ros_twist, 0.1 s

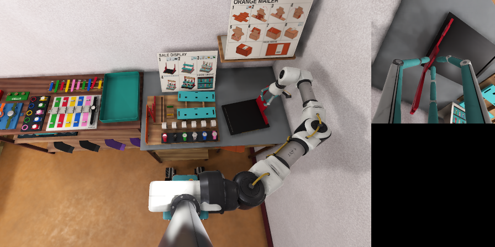R 585 -564 123, 0 -1 -100, -18 98 -1, 22, tips 0 -18 199, 15 8 200, -15 9 199. Base. Camera 35 -13 1156, 36 0 -93, -2 -100 -1

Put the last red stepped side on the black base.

twist: {linear: {x: -0.006, y: 0.063, z: 0.041}, angular: {x: 0.01, y: 0.00, z: 0.04}}
gripper: {position: 0.037}
thumb: {thumb_x: 0.000, thumb_y: -0.023, thumb_z: 0.000}
index: {index_x: 0.020, index_y: 0.010, index_z: 0.000}
middle: {middle_x: -0.020, middle_y: 0.010, middle_z: 0.000}
cmd_vel: {linear: {x: 0.000, y: 0.000}, angular: {z: 0.00}}
